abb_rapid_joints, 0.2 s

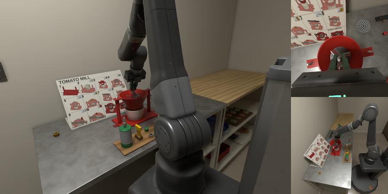R joints 21 27 94 4 35 -8, 530 -245 199, 41 -12 -91, -27 -96 0, 13. Torso joints 483. Base. Camera -125 323 475, 65 -67 -36, -73 -69 -4
MoveAbsJ [21.4,26.6,93.6,3.9,34.9,-8.3], vmax, fine, tool0;
g_MoveTo 13.2;
Set_torso [482.7];
Set_base [0.0,0.0,0.0];

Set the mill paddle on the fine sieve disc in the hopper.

MoveAbsJ [21.3,27.0,93.8,3.9,34.2,-8.2], vmax, fine, tool0;
g_MoveTo 0.0;
Set_base [0.1,0.0,0.0];
